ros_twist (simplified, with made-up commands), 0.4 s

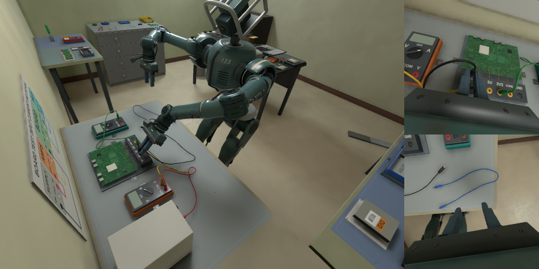R 385 -262 200, 10 2 -99, 16 -99 0, 46. L 597 114 91, 72 1 -70, 2 -100 0, 10. Base. Camera 741 715 709, -46 -59 -66, -82 57 6

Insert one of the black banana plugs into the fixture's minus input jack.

right_twist: {linear: {x: 0.000, y: 0.000, z: 0.000}, angular: {x: 0.00, y: 0.00, z: 0.00}}
right_gripper: {position: 0.046}
left_twist: {linear: {x: -0.001, y: 0.000, z: -0.009}, angular: {x: 0.00, y: 0.00, z: 0.00}}
left_gripper: {position: 0.000}
cmd_vel: {linear: {x: 0.000, y: 0.000}, angular: {z: 0.000}}
